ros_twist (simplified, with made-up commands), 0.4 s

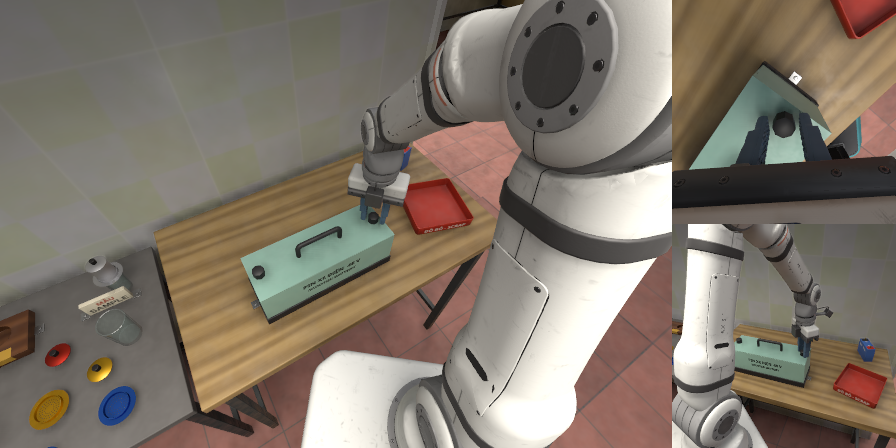R 434 139 880, 0 0 -100, -16 -99 0, 31. Base. Head 8 53. Camera -2 161 1410, 60 9 -79, 14 -99 0

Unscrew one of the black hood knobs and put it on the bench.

twist: {linear: {x: 0.001, y: 0.001, z: 0.001}, angular: {x: 0.01, y: 0.00, z: -2.08}}
gripper: {position: 0.031}
cmd_vel: {linear: {x: 0.000, y: 0.000}, angular: {z: 0.000}}
head: {pan: 0.00, tilt: 0.00}
